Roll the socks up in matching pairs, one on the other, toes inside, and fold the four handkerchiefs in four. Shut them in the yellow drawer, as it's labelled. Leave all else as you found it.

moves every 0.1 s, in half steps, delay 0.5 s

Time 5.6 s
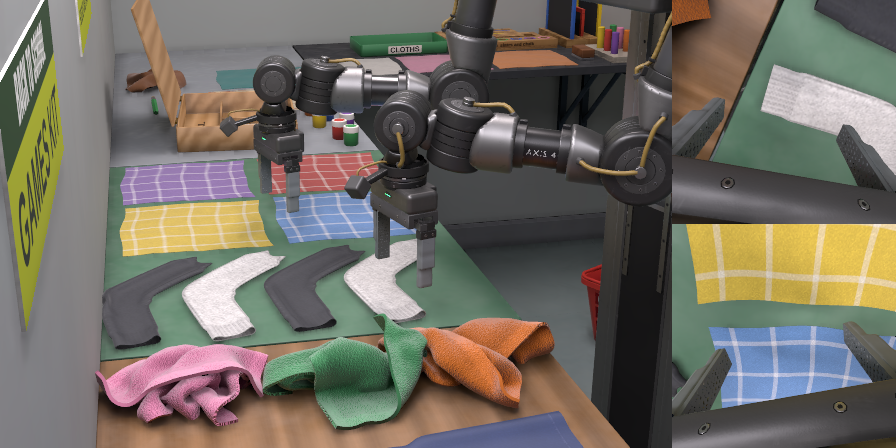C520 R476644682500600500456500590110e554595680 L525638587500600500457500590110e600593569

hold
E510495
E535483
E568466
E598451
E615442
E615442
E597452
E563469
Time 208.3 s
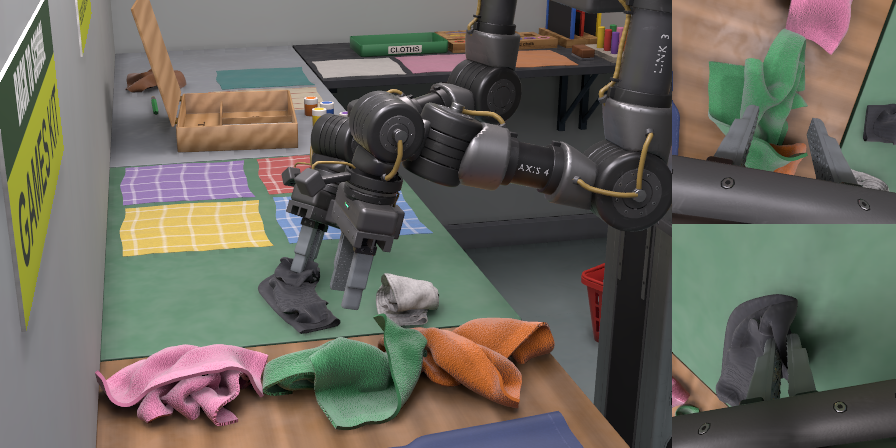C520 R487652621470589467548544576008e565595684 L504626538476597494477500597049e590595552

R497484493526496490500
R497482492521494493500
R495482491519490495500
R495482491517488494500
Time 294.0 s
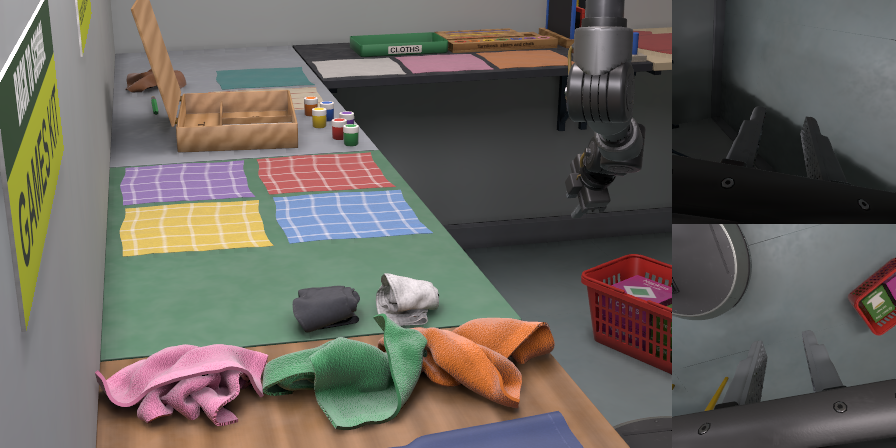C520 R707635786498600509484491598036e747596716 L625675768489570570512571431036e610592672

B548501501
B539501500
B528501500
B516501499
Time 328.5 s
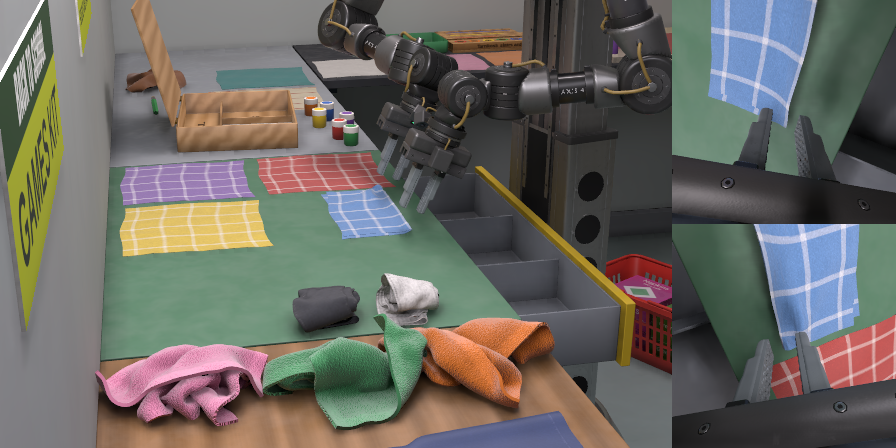C520 R527645726463593493409462484027e510587798 L535645677462592493591538516027e632590673

R470496519501500492503 L490498509506476496500
R472494518501500492500 L490498509506478496500
R472494520501500492500 L491496507504478495500
R471496522503500492500 L490496511506476494500e427486455
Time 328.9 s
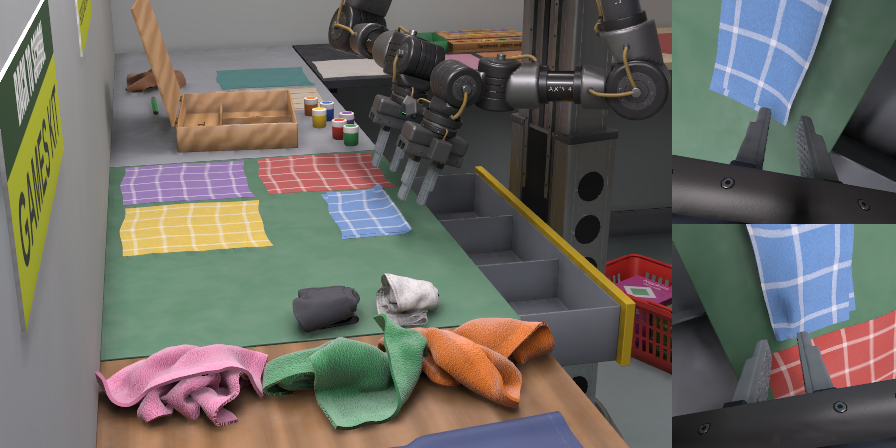C520 R523642729471596495406471483027e517590807 L534642679466594491589535531027e620591661

R469498521503500492500 L486496510506474496503e441488468
R467496520501500492500 L487496512506474494500e452492487
R472496520501500492500 L487496512506474496500e456494493
R474496520502500494500 L486496514506472496500e469498504
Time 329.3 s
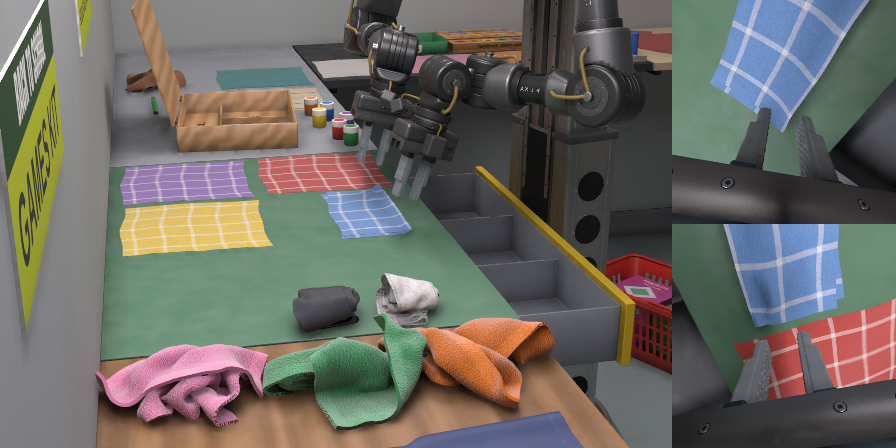C520 R517641733478597496404477483030e525592813 L532642681470595490583531546027e604590649

R472496520502500494500 L486496516508472496500e473502510
R472496520502500494500 L485496514508472494500e472502513
R474498518501502492500 L485496514506472494500e469502515
R477498517 L485496514506472496500e471500515
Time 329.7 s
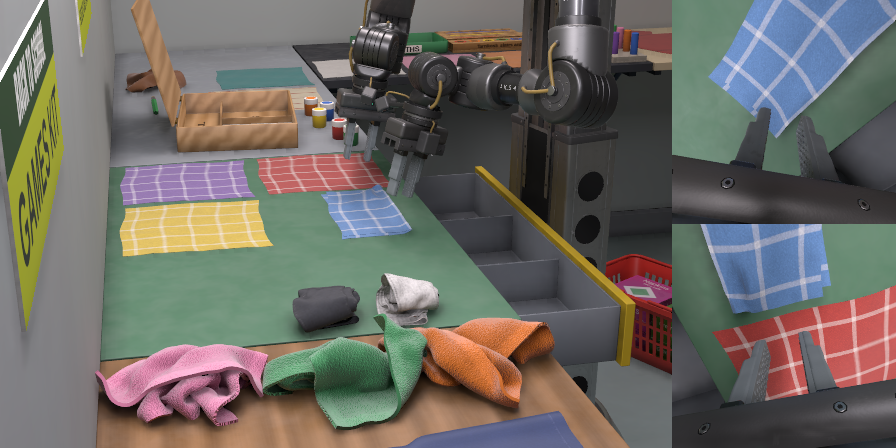C520 R511640737483599497403483482030e532593815 L529641683474596489575527560030e595588644

R483500511501500496500 L489498513505478498500e488504517
R492500506 Le516508516
Le537512515
Le543512515
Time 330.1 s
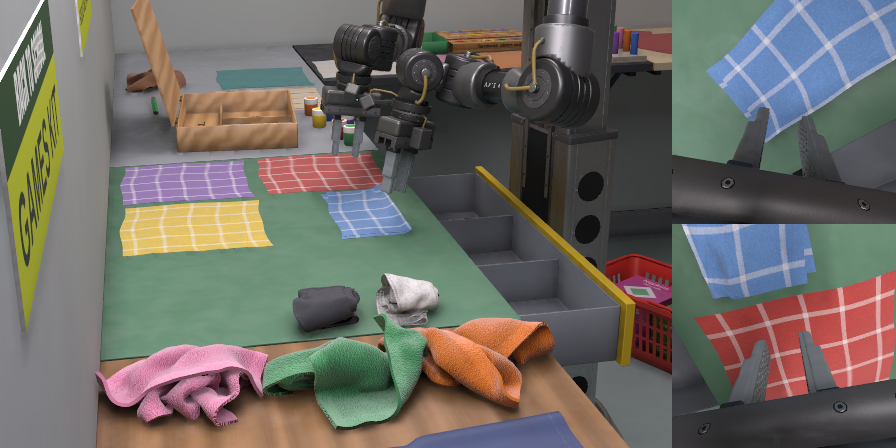C520 R505639741489599498402489482030e539594814 L526641686481597489561521577030e587588646

L501500498500500500500e541510517
Le538510520
Le537508522
Le532508522
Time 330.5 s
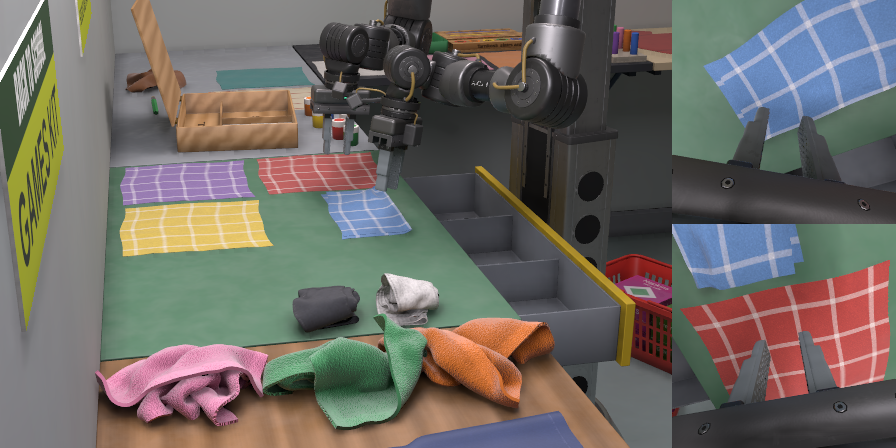C520 R502639743492600498402492482030e541595812 L524640688484598489551518584030e586589649

Le530508523
R497498501 L499498504502496501500e522508527
R489498507501500498500 L493498508503486499500e504508529
R485498512501500496500 L487498512506478496500e486506527
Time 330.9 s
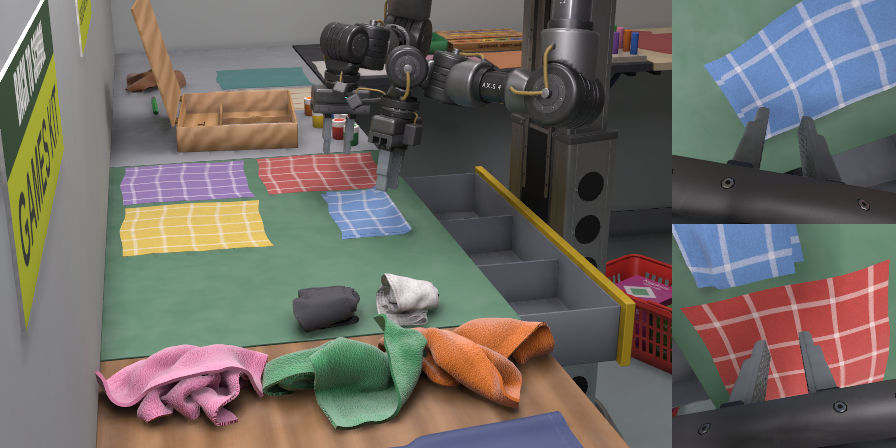C520 R502639743491600498402491482030e541595813 L524640688484598489551518584030e594591652

R488500511501500496500 L486498514506474496500e478506526
R489500507499500496503 L484496516506472496500e477504524
R492500506 L486498514506472496500e475504523
R494498504501500498500 L487498512506472496500
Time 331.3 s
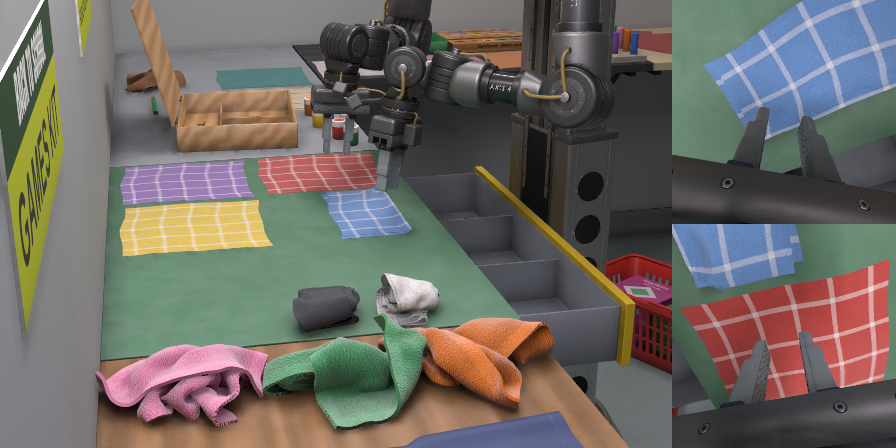C520 R502639744491600498402491482030e541595812 L524640688484598489549517585030e600593659

L487498512506474496500
L487498512506476496503
L487498512506476496500
L486498514506474496500e487502529
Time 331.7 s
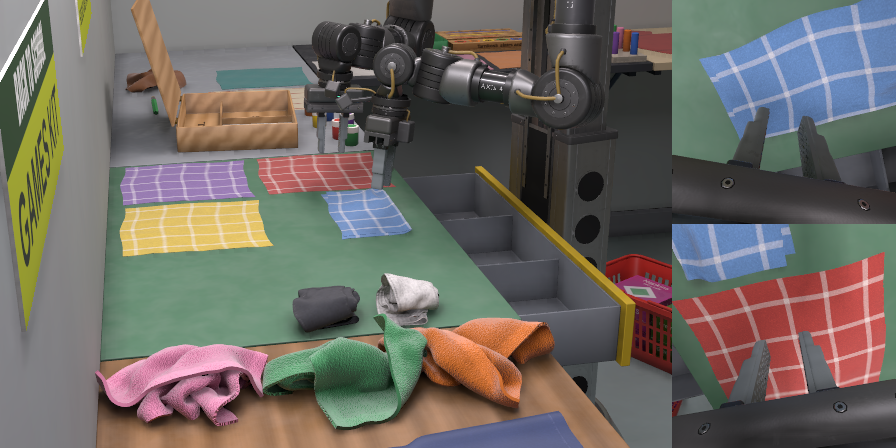C520 R499639745494600499402494482030e542595811 L521640691489599491535513593030e597594662

L483496517508470496500
L481498517508466494500
L482498515506468496500
L486498514506474496500
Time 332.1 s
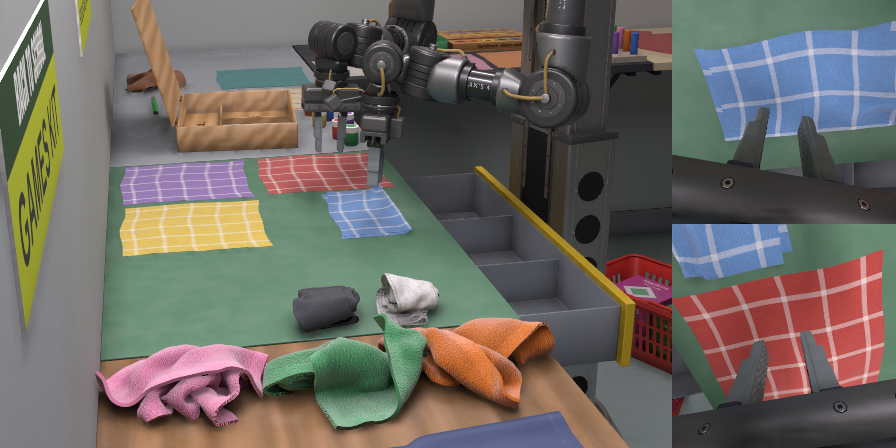C520 R498639746495600499402495482033e543595810 L518640693494600494516507598033e591594668

L490498509503482497500
L494500504503490499500
hold
hold
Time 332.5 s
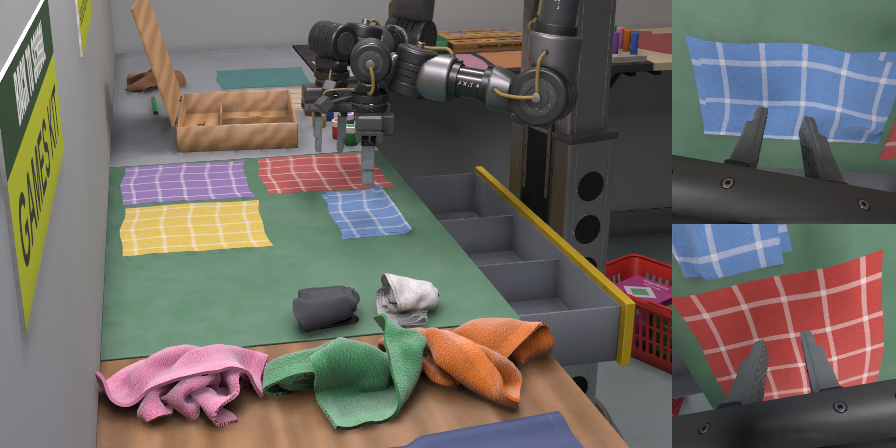C520 R499639746495600499402495482033e543595810 L515639697498600498494502600033e587595674

L502506501500500500503
L502514501
L501526503
L503534503
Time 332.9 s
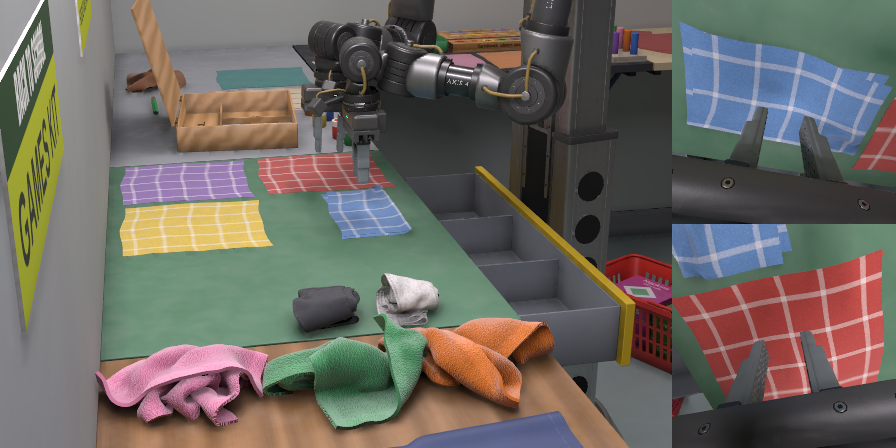C520 R498639746495600499402495482033e543595810 L513639698500600500483500599033e585594676

L503540503
L501540503
L502536501
L502528501
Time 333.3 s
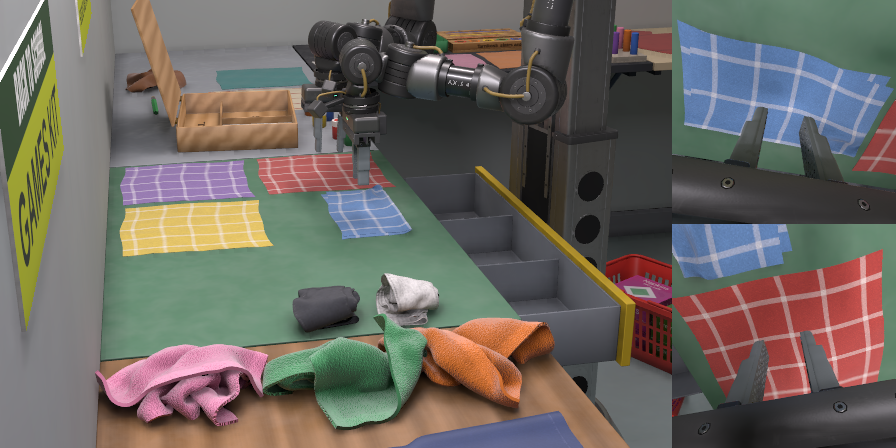C520 R498639746495600499402495482033e543595810 L513641698500600500483500598036e586595677

L502522501
L500516500
L500512500
L500510500
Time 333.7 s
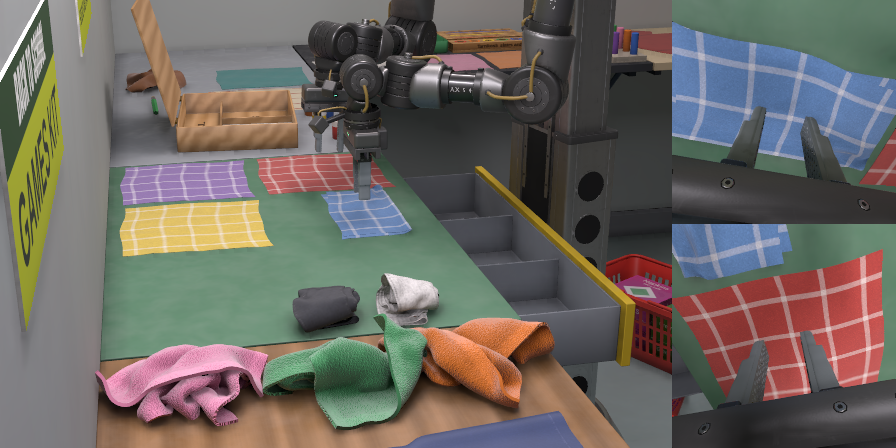C520 R498639746495600499402495482033e543595810 L514648699500600500483500598036e588595680

L500508500
L500506500
hold
hold
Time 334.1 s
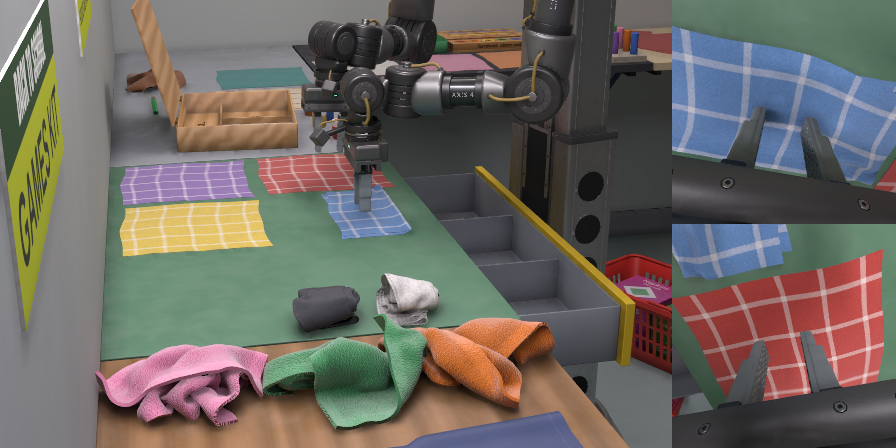C520 R498639746495600499402495482033e543595810 L514653699500600500483500598036e588595682

hold
L500500500500500500497
hold
hold
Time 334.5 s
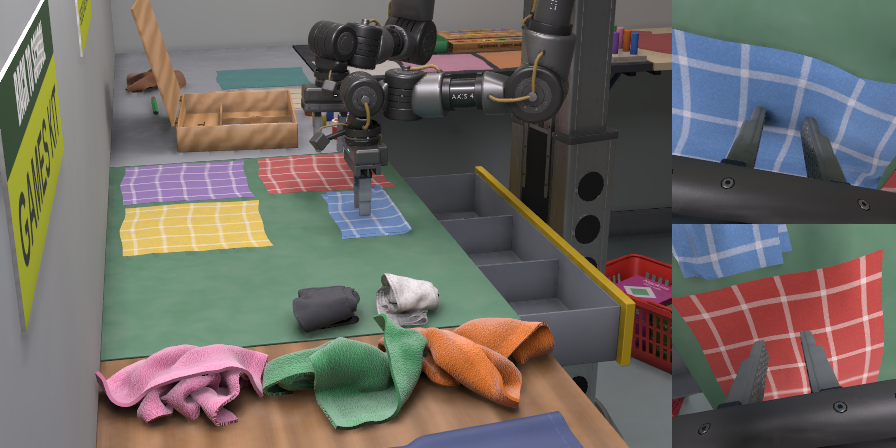C520 R498639746495600499402495482033e543595810 L514655699500600500483500598036e588595683

hold
L500500500500500500496
hold
hold
hold
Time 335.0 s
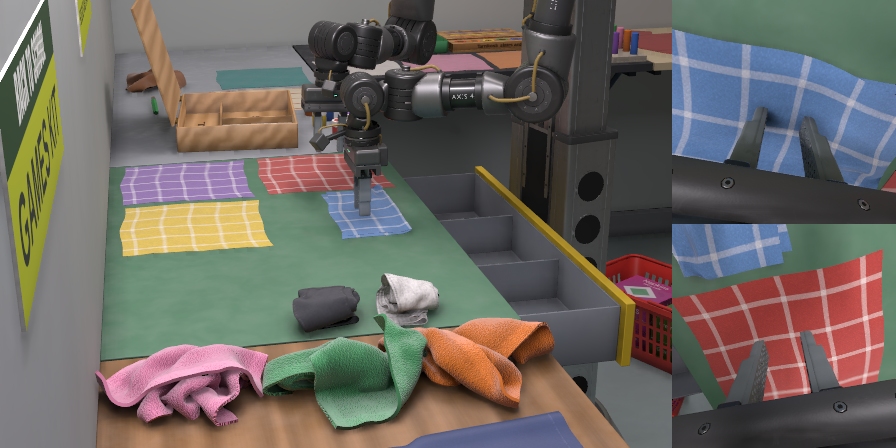C520 R498639746495600499402495482033e543595810 L514655699500600500483500598033e588595683

L500500500500500500496
hold
hold
hold
L500500500500500500496
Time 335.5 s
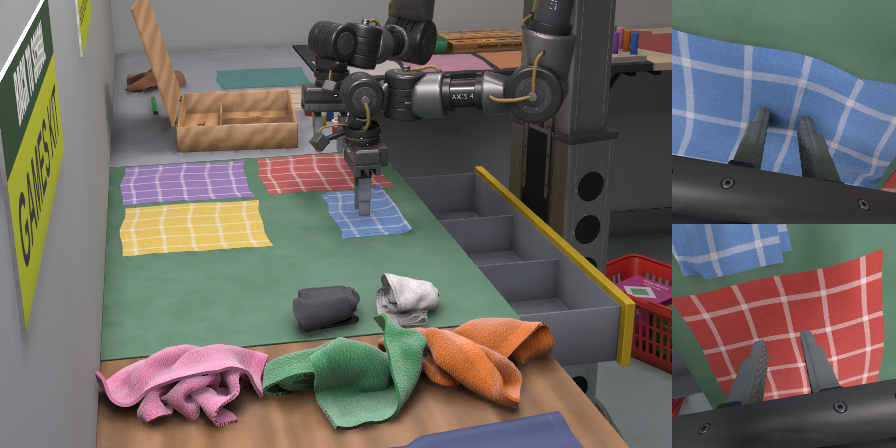C520 R498639746495600499402495482033e543595810 L514655699500600500483500598029e588595683

hold
hold
hold
L500500500500500500496
hold
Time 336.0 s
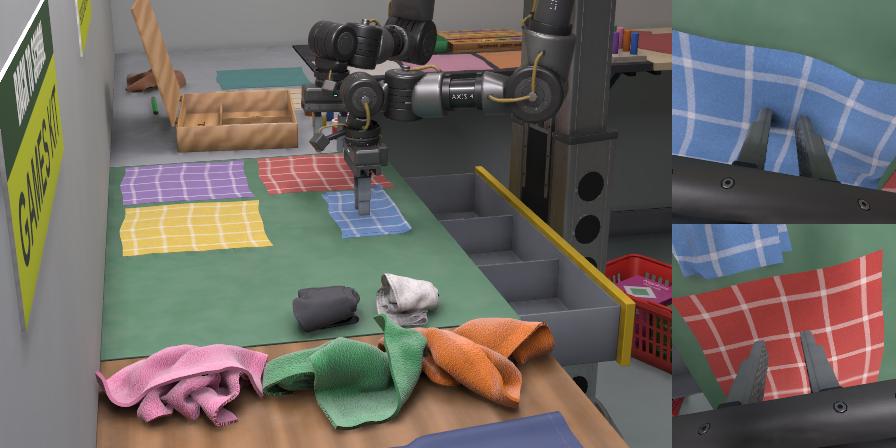C520 R498639746495600499402495482033e543595810 L514655699500600500483500598021e588595683

hold
hold
L500500500500500500497
L500500500500500500497
hold
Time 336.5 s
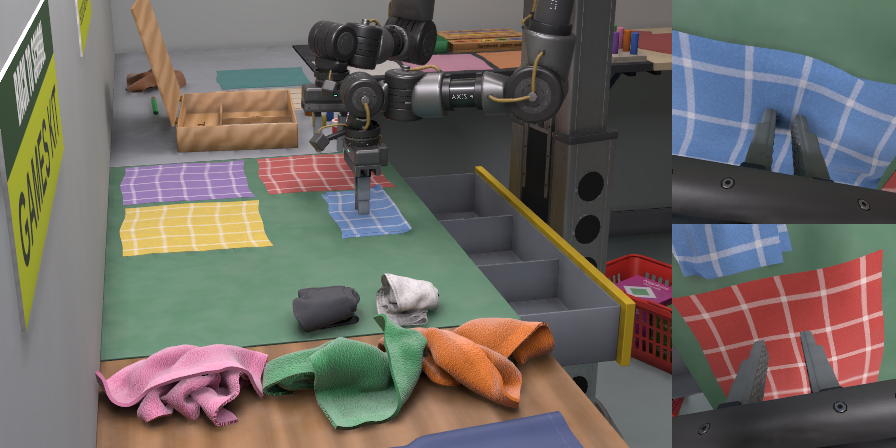C520 R498639746495600499402495482033e543595810 L514655699500600500483500598017e588595683

hold
L500500500500500500493
L500500500500500500493
L500500500500500500495
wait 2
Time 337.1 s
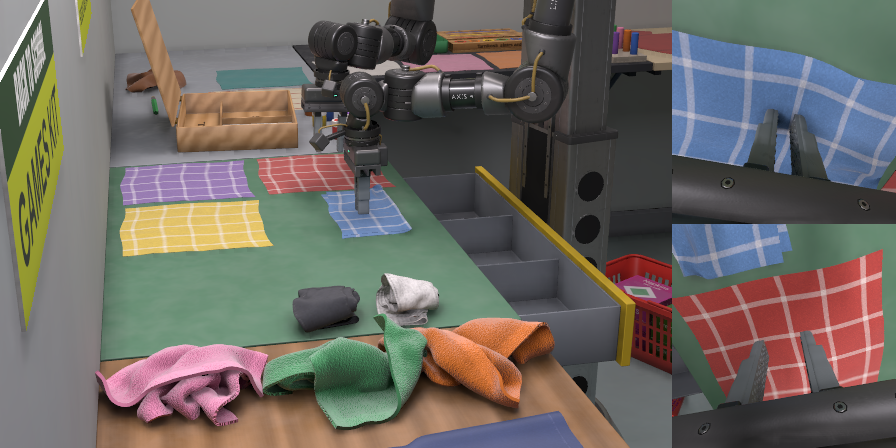C520 R498639746495600499402495482033e543595810 L514655699500600500483500598014e588595683

hold
hold
hold
hold
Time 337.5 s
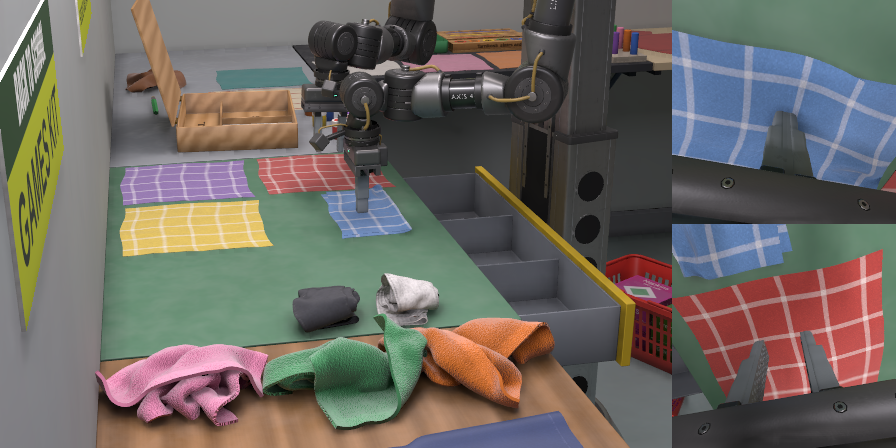C520 R498639746495600499402495482033e543595810 L514655699500600500483500598000e588595683

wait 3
L502496501500500500512
L502492501500500500520
L500492500
hold
hold
L500500500500500500508
hold
L500500500500500500508
hold
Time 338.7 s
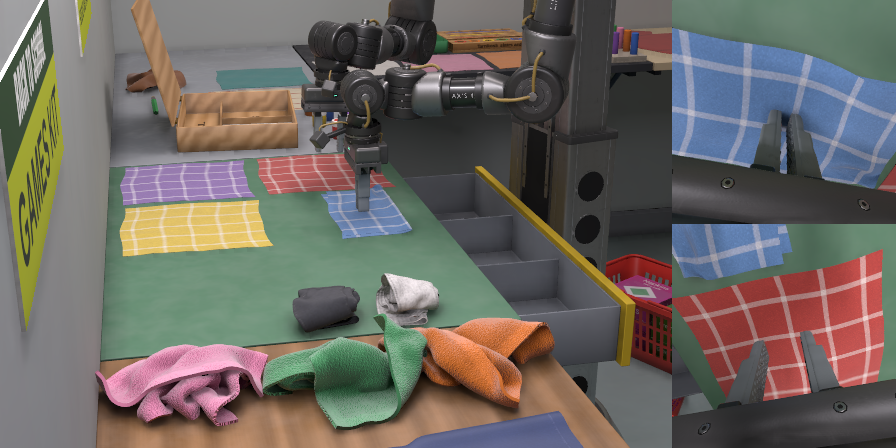C520 R498639746495600499402495482033e543595810 L514653699500600500483500598015e588595682

hold
L500502500
L500504500
L500506500
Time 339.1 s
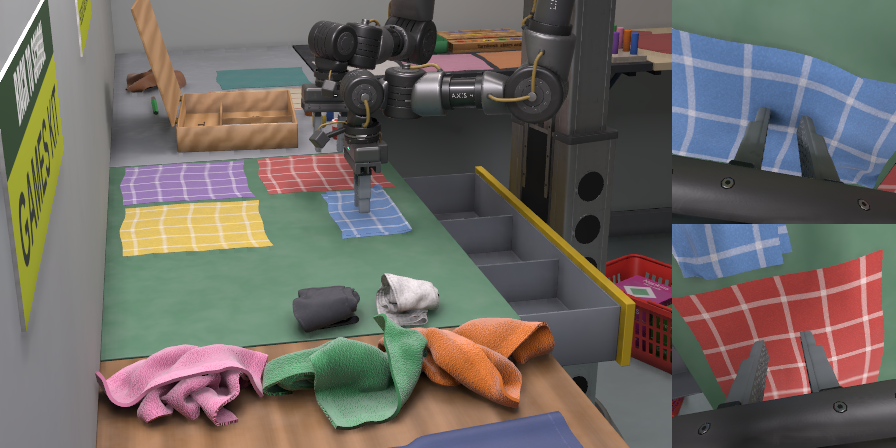C520 R498639746495600499402495482033e543595810 L514653699500600500483500598028e588595682

L500506500
hold
L502504501
hold
hold
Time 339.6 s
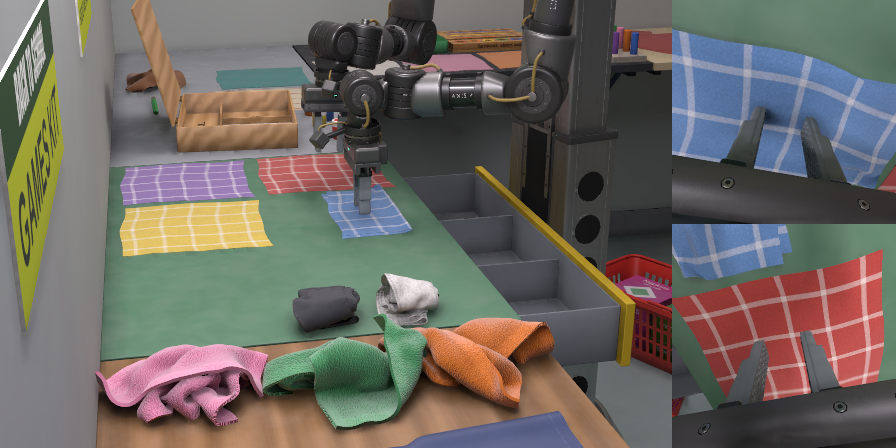C520 R498639746495600499402495482033e543595810 L514654699500600500483500598036e588595683

L501502498500500500496
hold
hold
hold
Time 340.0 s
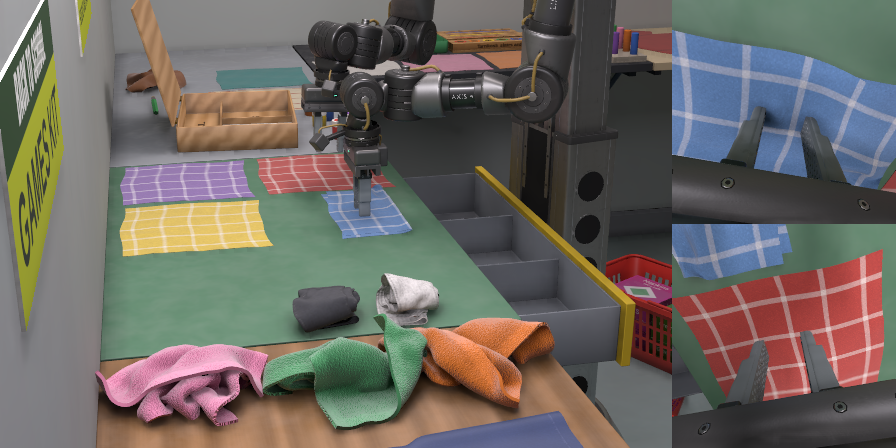C520 R498639746495600499402495482033e543595810 L514655699500600500483500598036e588595683

L500502500500500500496
hold
L500502500500500500497
hold
L500502500500500500495
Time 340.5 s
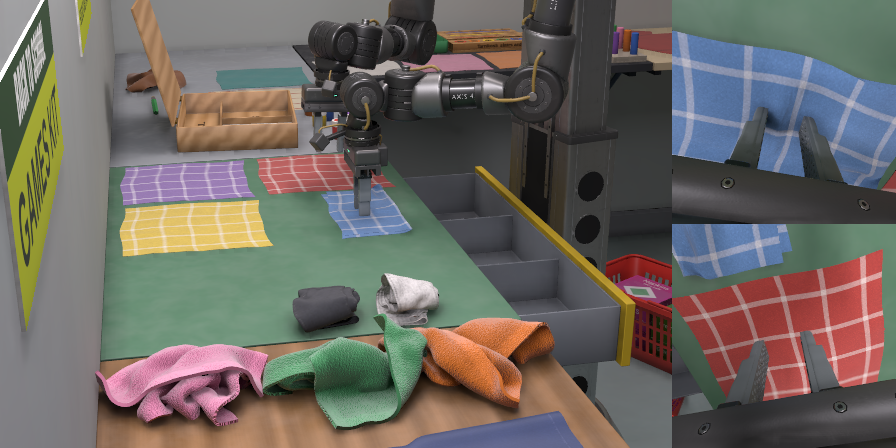C520 R498639746495600499402495482033e543595810 L514655699500600500483500598032e588595683

hold
L501504498500500500497
hold
hold
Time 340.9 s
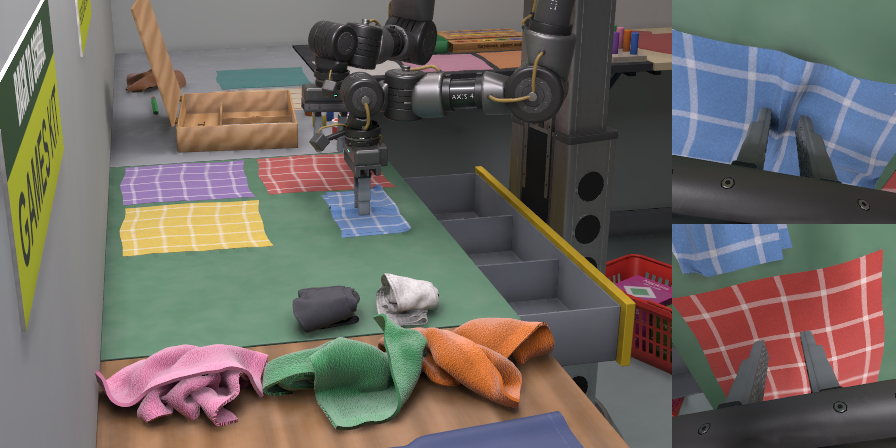C520 R498639746495600499402495482033e543595810 L514655699500600500483500598026e588595683

L503502499500500500495
hold
hold
L500504500500500500493
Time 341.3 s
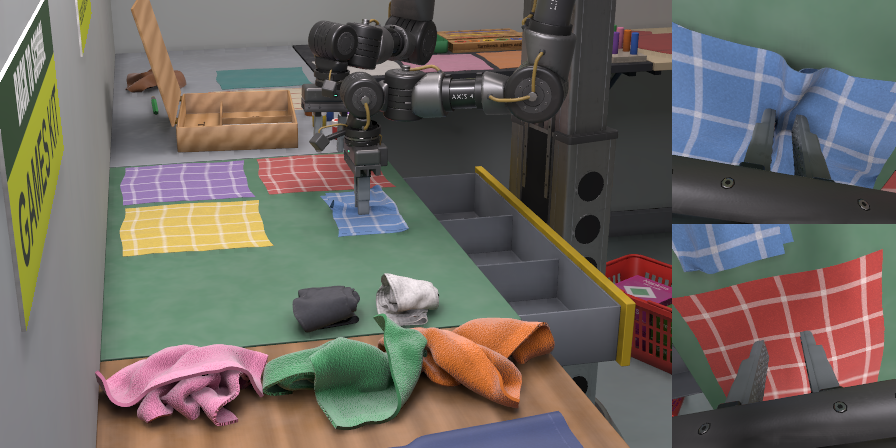C520 R498639746495600499402495482033e543595810 L514655699500600500483500599018e588595683

L500502500500500500493
hold
hold
hold
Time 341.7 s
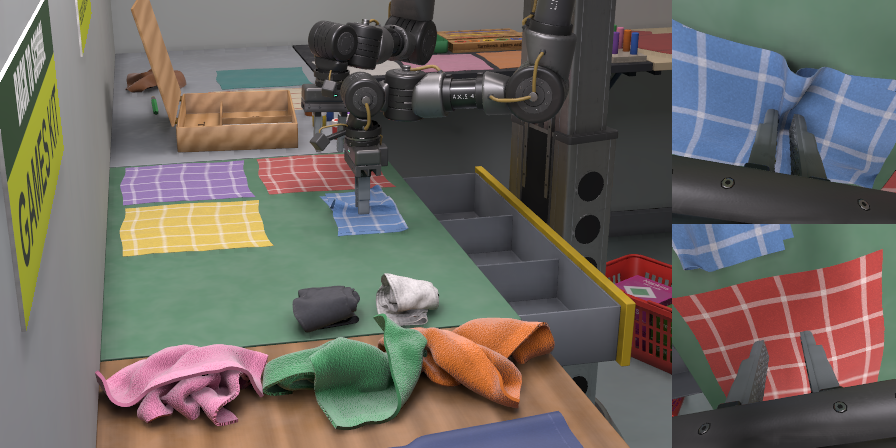C520 R498639746495600499402495482033e543595810 L514655699500600500483500599013e589595683

hold
hold
hold
hold
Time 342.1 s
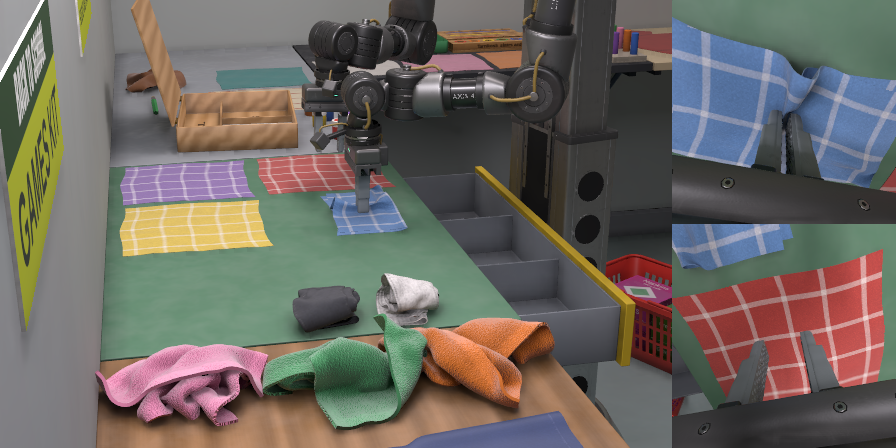C520 R499639746495600499402495482033e543595810 L514654699499600500483500599006e589595683

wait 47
L500500500
L500492500
L501484498501500498490
L501474498
L500466500
L499462502
L500462500
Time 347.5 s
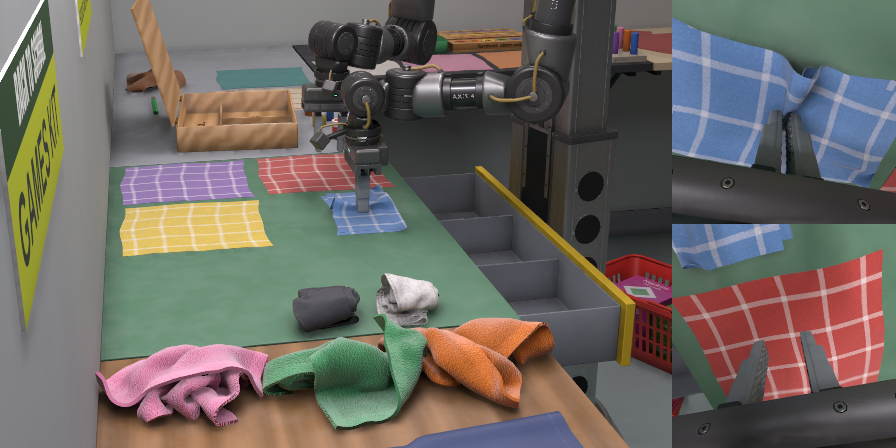C520 R499639746495600499402495482033e543595810 L514654699499600500483500599006e589595683

L501464498
L501464498499500502500
L501462498
L501460496499500502500
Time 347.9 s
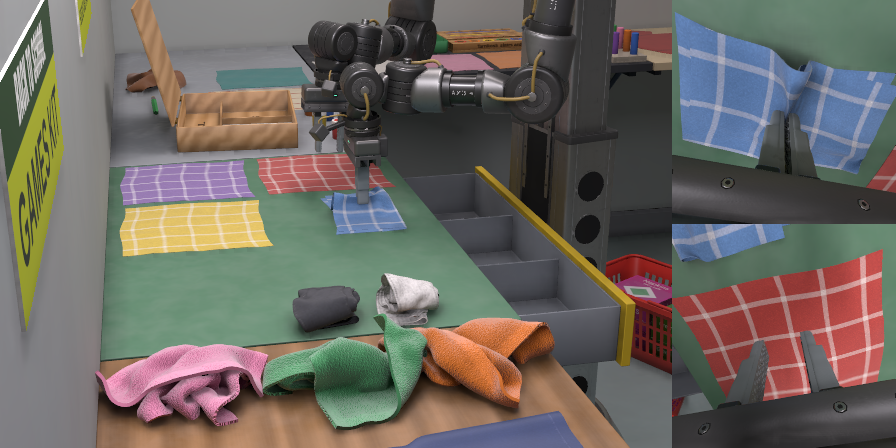C520 R498639746495600499402495482033e543595810 L514648699500600501483499599002e588595680

L500458494499500504500
L500458494498500506500
L501458492500500506500
L501458490500500506500
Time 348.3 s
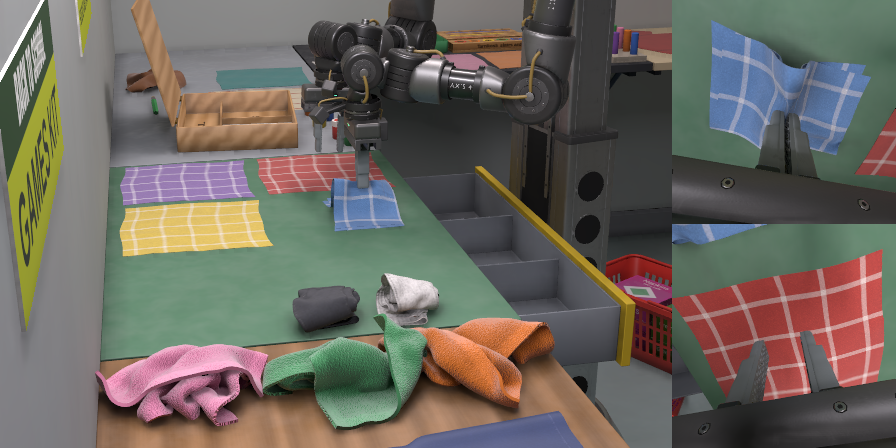C520 R498639746495600499402495482033e543595810 L514642699500600500483500599002e587595677

L501460492500500506500
L503466492498500506500
L503472492498500506500e494496475
L502480494
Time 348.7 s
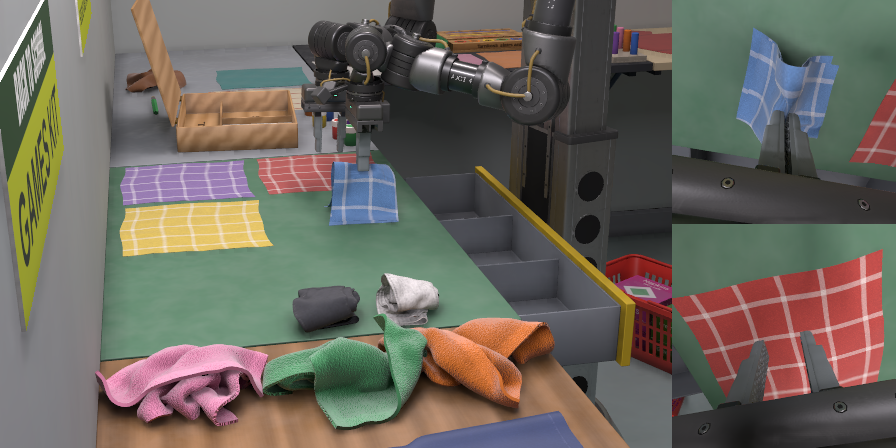C520 R498639746495600499402495482033e543595810 L514633698497600499483500599002e586594672

L499486496501500503500
hold
hold
hold
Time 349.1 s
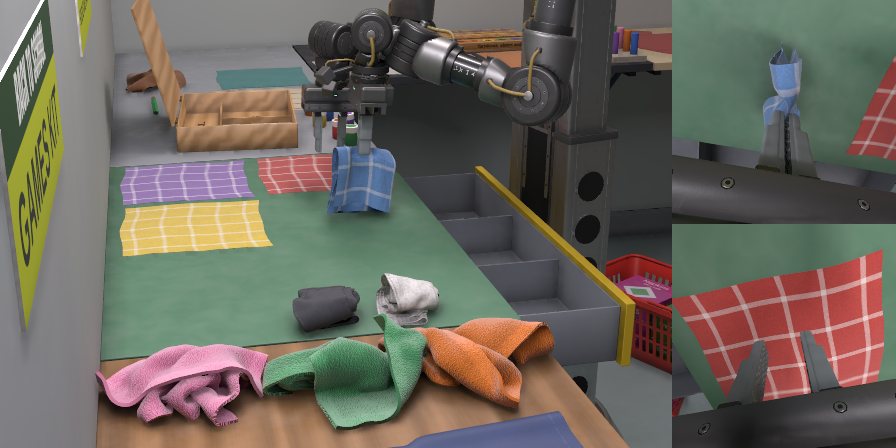C520 R498639746495600499402495482033e543595810 L514625696492600499483500599002e586594668

hold
hold
hold
hold
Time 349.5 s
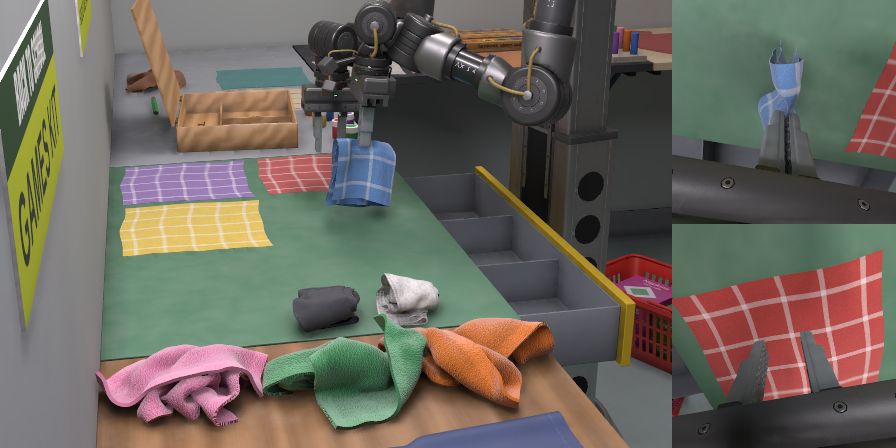C520 R498639746495600499402495482033e542595810 L514622695490599499483499599002e585593666

hold
hold
hold
hold
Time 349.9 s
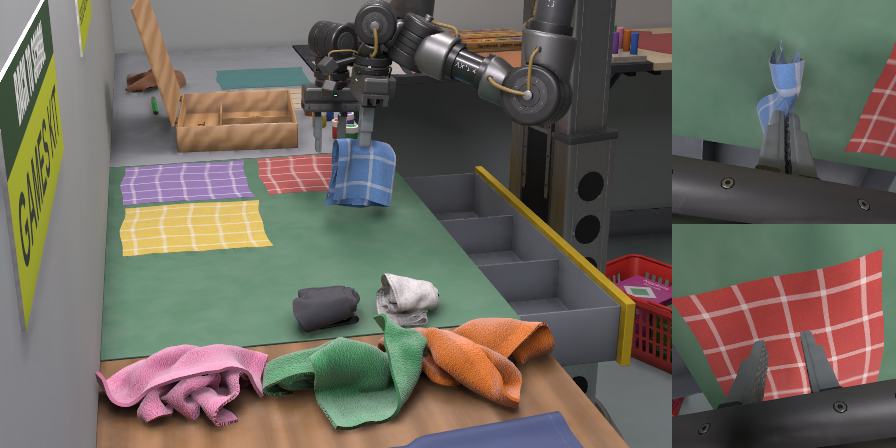C520 R498639746495600499402495482033e542595810 L514622695490599499483499599002e585593666

hold
hold
hold
hold
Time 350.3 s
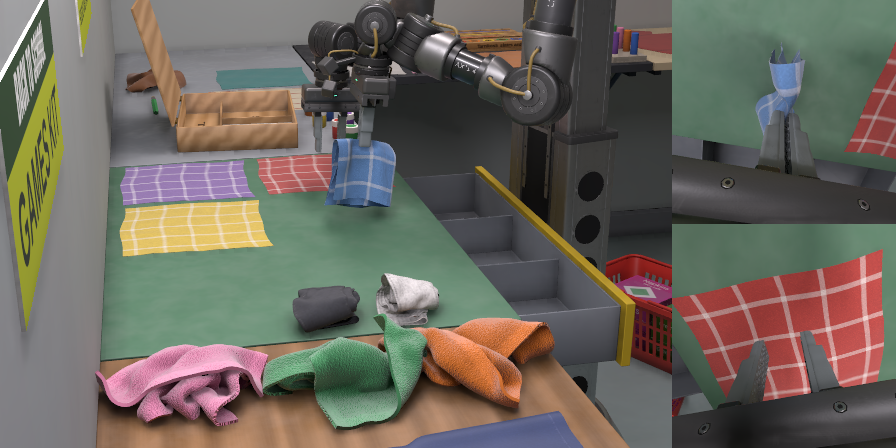C520 R498639746495600499402495482033e542595810 L514622695490599499483499599002e585593666

hold
hold
hold
L501502498
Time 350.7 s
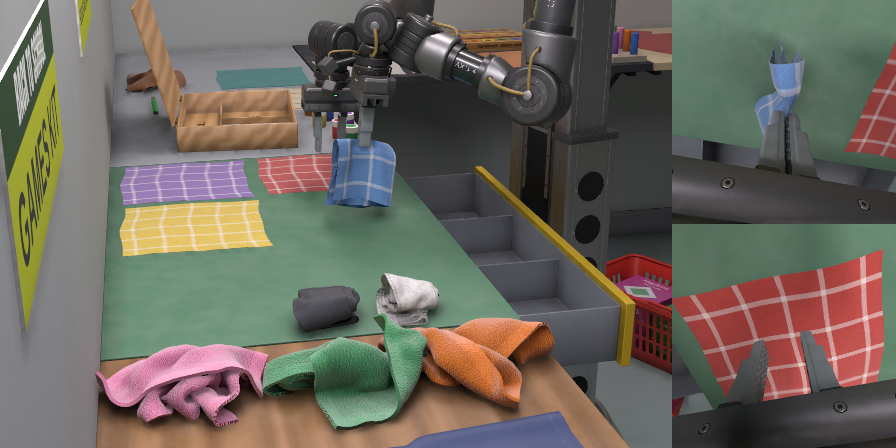C520 R498639746495600499402495482033e542595810 L514622695490599499483499599002e585593666

L501506496
L503512492
L502518488
L503520484
L504522482
L503522480
L504522476
L506524472
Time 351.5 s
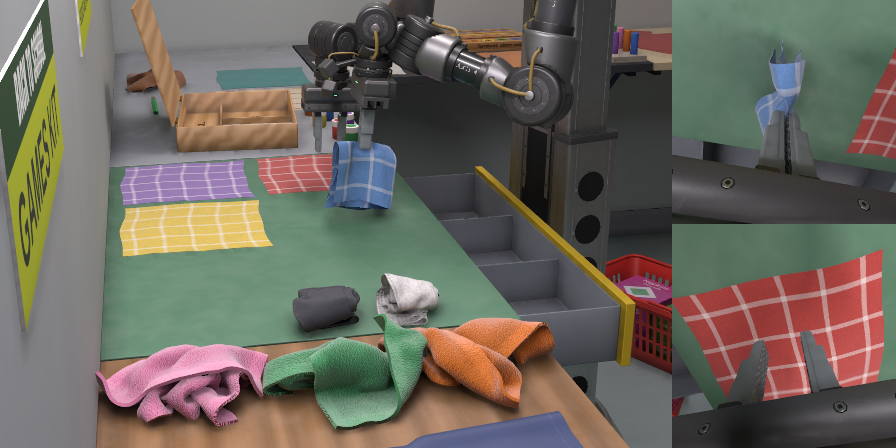C520 R498639746495600499402495482033e542595810 L515623694490599499483499599002e586594666

L506526466
L506528464502498501500
L506528464
L506526466502500501500
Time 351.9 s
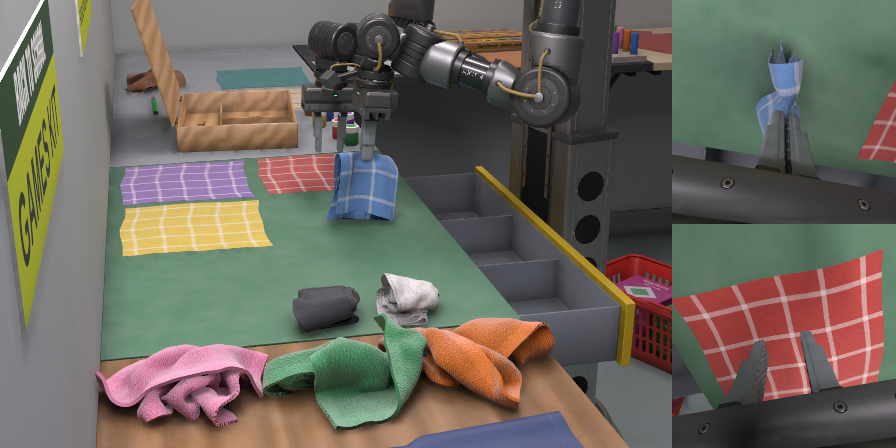C520 R498639746495600499402495482033e543595810 L515628691490600499483499599002e590594666

L506526466502500501500
L506526466504500501500
L506528466504500499500
L506528466504500499500
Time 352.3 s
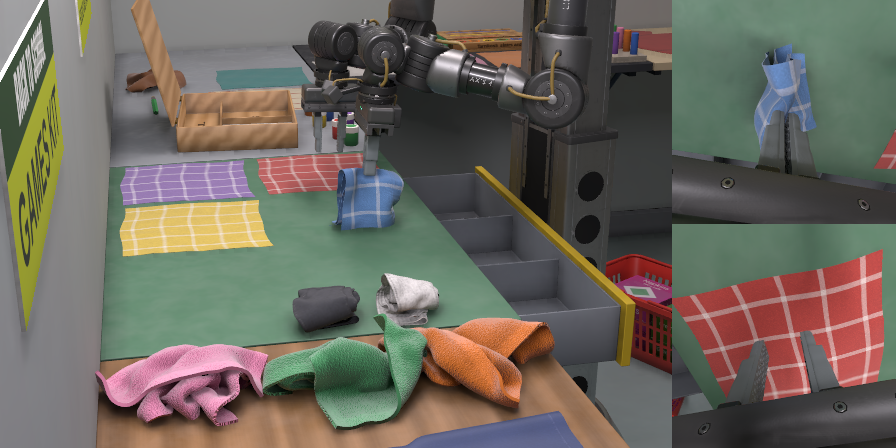C520 R498639746495600499402495482033e543595810 L516633684490599500483499598002e594595668

L506526466504500499500
L505524468504500499500
L505524468504500499500
L504522470506500500500
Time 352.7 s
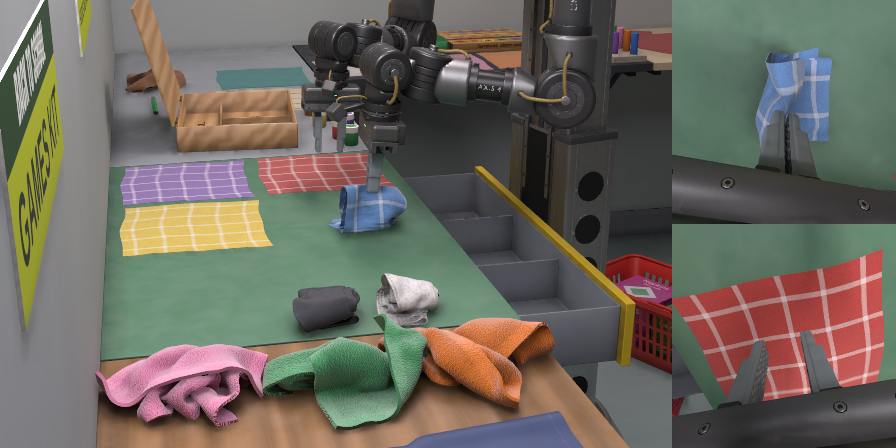C520 R498639746495600499402495482033e542595810 L518639676490599502483496598002e599596676

L506522470506500500500
L506520470506500500500
L505520468506500500500
L504518470506500500500
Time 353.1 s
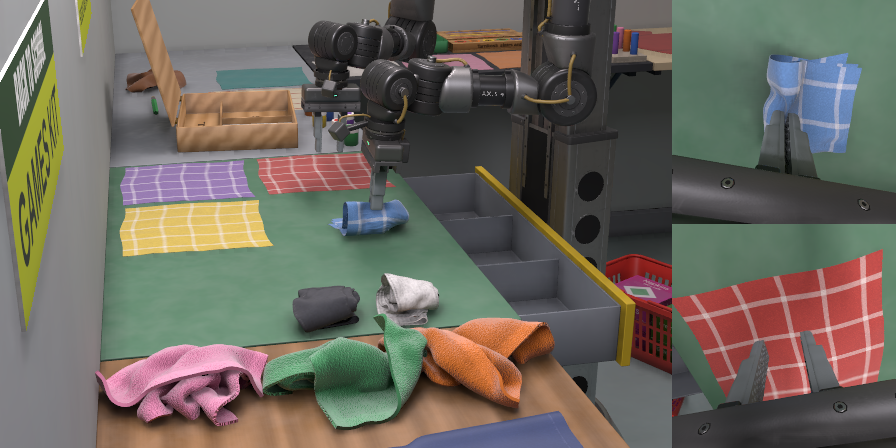C520 R498639746495600499402495482033e542595810 L519644671490599506483493598002e599596682

L505518474507500498500
L504512482504500499500
L502508488504500499500
L500504494
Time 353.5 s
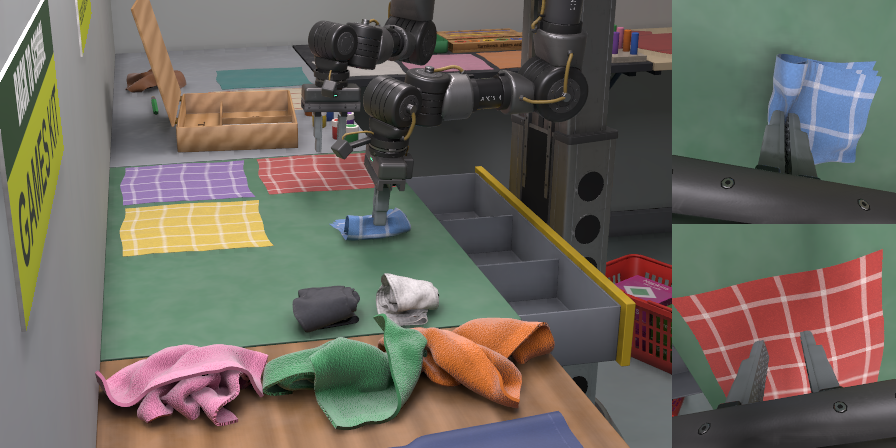C520 R498639746495600499402495482033e542595810 L520649664490599511483488598002e595595690

L501502498
hold
hold
L501496498496500501500
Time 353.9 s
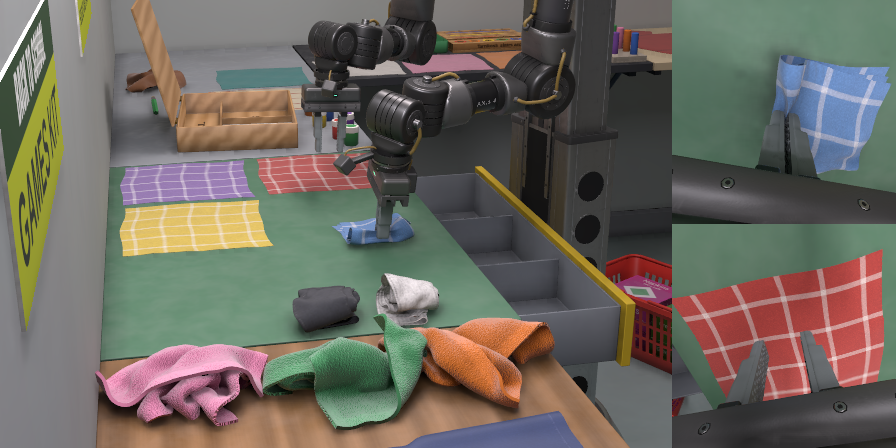C520 R498639746495600499402495482033e542595810 L521652659490598515483483597002e590595693

L500490500494500500500
L501478503489500500500
L501468504485500501500
L502460505480500502500
L502456505478500501500
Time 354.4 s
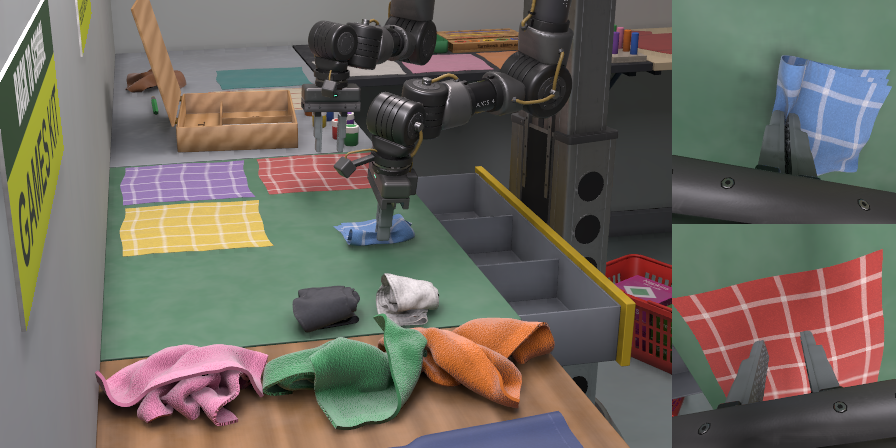C520 R498639746495600499402495482033e543595810 L521652658490598516483482597002e589594693

L502452507478500501500
L502454507480500502500
L503456510483500500500
L505458510485500499500e494480411
